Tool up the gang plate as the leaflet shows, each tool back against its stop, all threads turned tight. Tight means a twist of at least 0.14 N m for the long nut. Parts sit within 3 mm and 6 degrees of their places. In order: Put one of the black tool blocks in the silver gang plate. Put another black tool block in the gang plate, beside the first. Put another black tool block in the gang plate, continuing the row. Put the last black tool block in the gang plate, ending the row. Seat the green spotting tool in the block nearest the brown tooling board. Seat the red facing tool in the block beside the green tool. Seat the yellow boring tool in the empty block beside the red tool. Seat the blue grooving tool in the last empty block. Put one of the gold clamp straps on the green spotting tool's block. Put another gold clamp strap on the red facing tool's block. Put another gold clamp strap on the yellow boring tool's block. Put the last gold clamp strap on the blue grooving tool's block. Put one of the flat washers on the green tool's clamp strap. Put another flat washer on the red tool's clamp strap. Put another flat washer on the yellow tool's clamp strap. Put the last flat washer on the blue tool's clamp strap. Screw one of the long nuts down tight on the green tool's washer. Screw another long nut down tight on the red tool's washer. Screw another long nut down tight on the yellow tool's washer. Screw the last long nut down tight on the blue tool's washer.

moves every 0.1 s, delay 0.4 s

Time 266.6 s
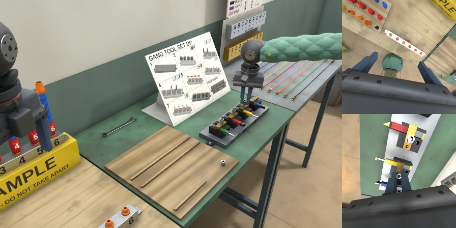C532 R575655518500600500405500530012e683572456 L436591349500600500539500592110e437554224

R501501498500557500500
R501501498499557500500e494508505
R501501498499557500500
R501501498500557500500
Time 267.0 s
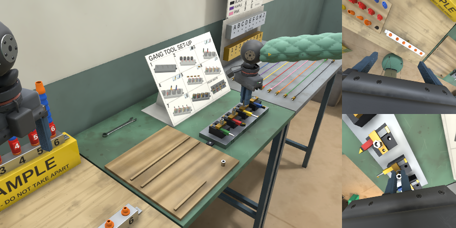C532 R575655518500600500458500591012e683571456 L436591349500600500539500592110e437554224

R501501498500558500500
R501501498500558500500
R501501498500556500500e493506505
R501501498500556500500
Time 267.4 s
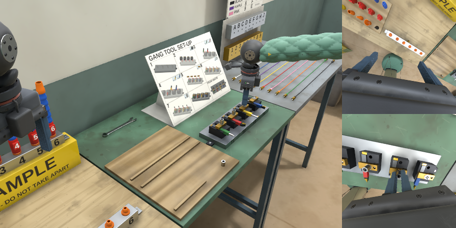C532 R575655518500600500539500592012e682571456 L436591349500600500539500592110e437554224

R501501498500557500500
R501501498500556500500
R501501498500558500500e493506505
R501501498500557500500
